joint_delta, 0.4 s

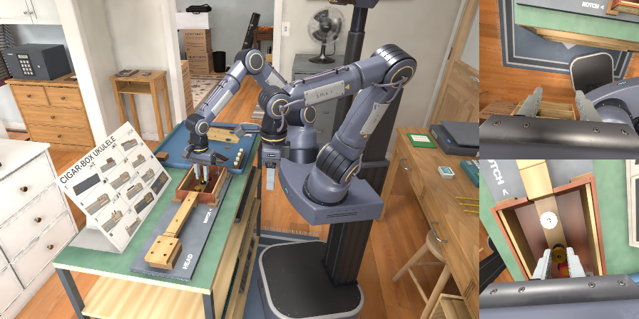R joints -27 51 -5 83 -16 55 -26, 495 -5 922, 0 0 -100, 86 -50 0, 26. L joints 35 -11 26 108 -16 79 -24, 300 330 1116, 0 0 -100, -30 -96 0, 58. Torso joints 521. Base. Camera 480 1031 1606, -11 -85 -51, -99 14 -2

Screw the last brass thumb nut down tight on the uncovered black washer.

R496508490503505488534474 B500500500
